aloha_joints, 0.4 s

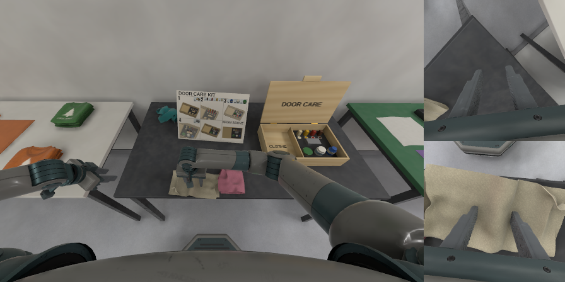R joints 48 5 -87 94 48 -92 91, 438 93 14, 1 0 -100, 7 100 0, 59. L joints 29 89 -66 132 37 -50 28, 425 464 141, 42 0 -91, 53 82 24, 42. Torso joints 852. Base. Head 0 52. Camera 129 4 770, 62 0 -79, 0 -100 0
[0.504, 1.550, -1.158, 2.300, 0.654, -0.866, 0.485, 0.33, 0.846, 0.090, -1.512, 1.646, 0.842, -1.603, 1.590, 0.46, 0.852, 0.000, 0.000, 0.000, 0.000, 0.906]

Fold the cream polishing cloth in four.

[0.505, 1.551, -1.157, 2.301, 0.655, -0.867, 0.484, 0.33, 0.840, 0.105, -1.514, 1.657, 0.838, -1.597, 1.587, 0.40, 0.852, 0.000, 0.000, 0.000, 0.000, 0.906]
